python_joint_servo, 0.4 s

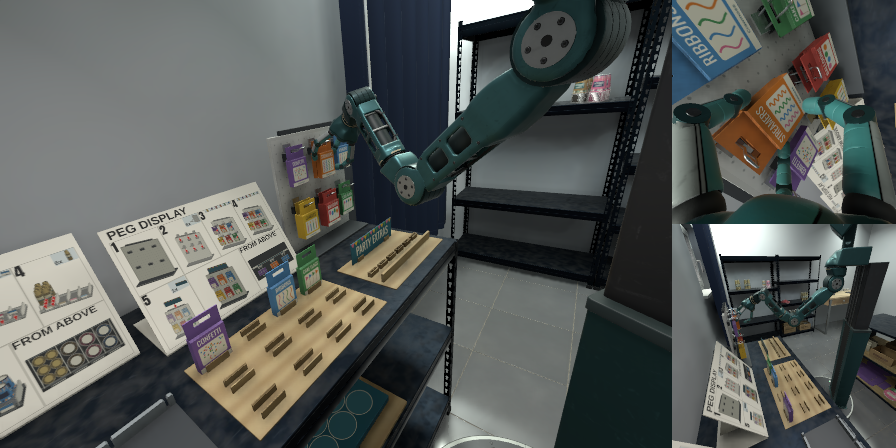R joints -12 42 99 -18 -76 -132, 696 129 294, 54 32 -78, -78 55 -31, 75, tips 0 -52 152, 29 17 150, -45 26 152. Torso joints 693. Base. Camera -236 462 462, 88 -31 -37, -37 -92 -11
arm.servo_j([-0.214, 0.729, 1.725, -0.315, -1.324, -2.299])
arm.gripper.move(0.075)
arm.move_thumb(0.000, -0.052, 0.152)
arm.move_index(0.029, 0.017, 0.150)
arm.move_middle(-0.045, 0.026, 0.152)
torso.move(0.693)
base.move(0.000, 0.000, 0.000)

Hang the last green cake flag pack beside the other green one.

arm.servo_j([-0.210, 0.722, 1.752, -0.310, -1.342, -2.308])
arm.gripper.move(0.088)
arm.move_index(0.044, 0.026, 0.152)
arm.move_middle(-0.046, 0.027, 0.152)
